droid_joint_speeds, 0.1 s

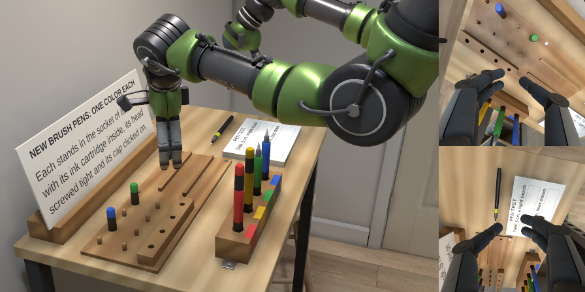R joints 19 2 99 23 -68 144, 525 -332 139, 0 0 -100, -97 -25 0, 30, tips 0 -24 145, 12 23 147, -12 23 146. L joints -18 14 82 24 -71 135, 552 29 120, -6 8 -99, 49 -86 -10, 24, tips 0 21 145, 12 -20 147, -12 -20 147. Torso joints 822. Base. Camera 194 777 585, 29 -83 -47, -94 -33 1

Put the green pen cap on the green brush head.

[0.00, 0.00, 0.01, 0.00, 0.00, 0.00, 0.76, 0.000, 0.000, 0.000, 0.000, 0.000, 0.000, 0.000, 0.000, 0.000, 0.09, 0.53, -1.08, 0.06, 0.57, -0.17, 0.81, 0.000, 0.000, 0.000, 0.000, 0.000, 0.000, 0.000, 0.000, 0.000, 0.000, 0.000, 0.000, 0.00]
